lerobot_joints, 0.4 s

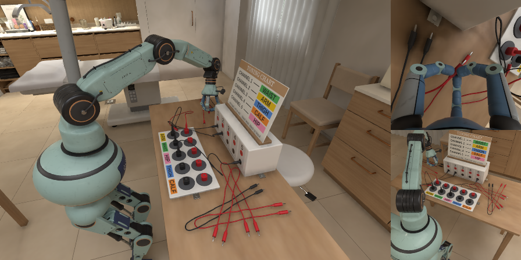R joints -29 58 54 -18 80 -145, 530 234 53, -15 -36 -92, -99 3 15, 8, tips 0 -12 132, 10 5 129, -10 8 132. Torso joints 272. Base. Camera 232 -704 612, 18 80 -57, 97 -24 -2
{"j1.pos": -28.7, "j2.pos": 58.1, "j3.pos": 54.0, "j4.pos": -18.0, "j5.pos": 79.8, "j6.pos": -144.7, "grip.pos": 5, "thumb_x.pos": 0.0, "thumb_y.pos": -11.9, "thumb_z.pos": 132.3, "index_x.pos": 9.6, "index_y.pos": 5.4, "index_z.pos": 129.1, "middle_x.pos": -9.7, "middle_y.pos": 8.3, "middle_z.pos": 132.3, "t1.pos": 272.0, "forward.pos": 0.0, "left.pos": 0.0, "turn_left.pos": 0.0}

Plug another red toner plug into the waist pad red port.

{"j1.pos": -29.0, "j2.pos": 57.6, "j3.pos": 54.5, "j4.pos": -18.3, "j5.pos": 79.6, "j6.pos": -144.2, "grip.pos": 0, "thumb_x.pos": 0.0, "thumb_y.pos": -8.6, "thumb_z.pos": 130.0, "index_x.pos": 10.3, "index_y.pos": 6.0, "index_z.pos": 130.1, "middle_x.pos": -6.5, "middle_y.pos": 3.6, "middle_z.pos": 129.1, "t1.pos": 272.0, "forward.pos": 0.1, "left.pos": 0.0, "turn_left.pos": 0.0}
